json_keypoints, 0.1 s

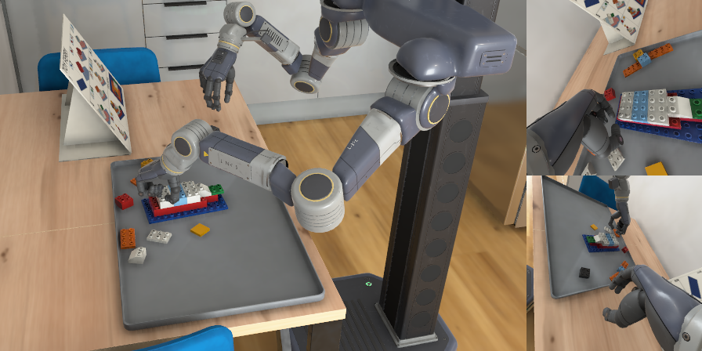R 382 -289 141, 0 0 -100, 70 71 0, 36, tips 15 21 124, 23 73 126, 6 72 126, -10 40 66, -21 39 60. L 580 23 60, 0 0 -100, -66 75 0, 4, tips 18 -33 106, 18 -61 107, 6 -43 74, -10 -40 66, -21 -39 60. Base. Camera 664 1242 907, -21 -81 -54, -97 24 2
{"right": {"points": [382.3, -289.3, 261.1, 362.4, -309.5, 141.1, 402.2, -269.4, 141.1], "thumb": [15.2, 21.2, 124.5], "index": [23.2, 72.9, 125.6], "middle": [6.2, 72.4, 125.6], "ring": [-9.6, 40.1, 65.8], "little": [-21.3, 38.7, 59.7]}, "left": {"points": [580.1, 22.9, 179.7, 571.7, 32.1, 59.8, 587.8, 13.8, 59.7], "thumb": [17.8, -32.9, 106.0], "index": [18.2, -61.4, 107.4], "middle": [6.3, -43.2, 73.9], "ring": [-9.6, -40.3, 65.8], "little": [-21.5, -39.3, 59.7]}, "base": [0.0, 0.0, 0.000]}

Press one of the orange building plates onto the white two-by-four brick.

{"right": {"points": [382.3, -289.6, 261.1, 362.5, -309.7, 141.1, 402.2, -269.7, 141.1], "thumb": [15.1, 21.4, 124.5], "index": [23.5, 73.2, 125.9], "middle": [6.1, 72.3, 125.6], "ring": [-9.6, 40.1, 65.4], "little": [-21.2, 38.6, 59.5]}, "left": {"points": [594.5, 32.3, 178.9, 584.6, 40.4, 58.9, 603.6, 24.6, 58.8], "thumb": [17.9, -32.5, 106.2], "index": [18.2, -61.7, 107.5], "middle": [6.2, -43.3, 74.4], "ring": [-9.6, -40.4, 65.8], "little": [-20.9, -39.8, 59.1]}}
